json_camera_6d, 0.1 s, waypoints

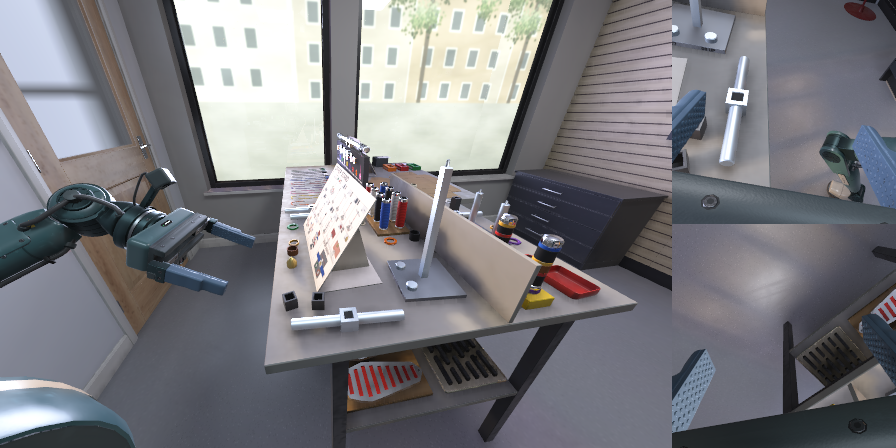R 407 108 103, 0 89 45, -94 -15 29, 110. L -164 58 361, 91 37 19, 1 45 -89, 110. Base. Head 19 27. Camera 451, 0 -89 -45
{"right": {"position": [0.407, 0.108, 0.103], "rotation": [-0.328, 0.427, -0.843, -0.945, -0.148, 0.293], "gripper": 0.110}, "left": {"position": [-0.164, 0.058, 0.361], "rotation": [0.419, -0.813, -0.406, 0.006, 0.449, -0.893], "gripper": 0.110}, "base": [0.000, 0.000, 0.000], "head": [0.333, 0.467]}

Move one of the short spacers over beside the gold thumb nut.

{"right": {"position": [0.407, 0.108, 0.102], "rotation": [-0.329, 0.426, -0.843, -0.944, -0.148, 0.293], "gripper": 0.110}, "left": {"position": [-0.163, 0.057, 0.361], "rotation": [0.414, -0.816, -0.404, 0.003, 0.445, -0.895], "gripper": 0.110}, "base": [0.002, 0.068, -0.069], "head": [0.333, 0.467]}
